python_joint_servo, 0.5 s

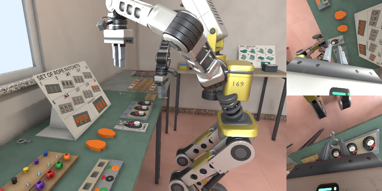R joints 124 17 -114 122 -67 63 99, 301 -30 84, 0 0 -100, 10 99 0, 31. L joints 153 53 -127 90 -56 108 94, 390 330 313, 0 0 -100, 90 -44 0, 18. Torso joints 287. Base. Camera 89 1001 425, 28 -91 -31, -96 -29 0
right.servo_j([2.161, 0.294, -1.996, 2.132, -1.167, 1.106, 1.721])
right.gripper.move(0.031)
left.servo_j([2.666, 0.932, -2.208, 1.572, -0.983, 1.879, 1.642])
left.gripper.move(0.018)
torso.move(0.287)
base.move(0.000, 0.000, 0.000)

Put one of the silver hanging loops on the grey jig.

right.servo_j([2.160, 0.293, -1.997, 2.131, -1.171, 1.104, 1.722])
right.gripper.move(0.000)
left.servo_j([2.662, 0.931, -2.209, 1.568, -0.984, 1.878, 1.639])
base.move(0.036, 0.001, 0.040)
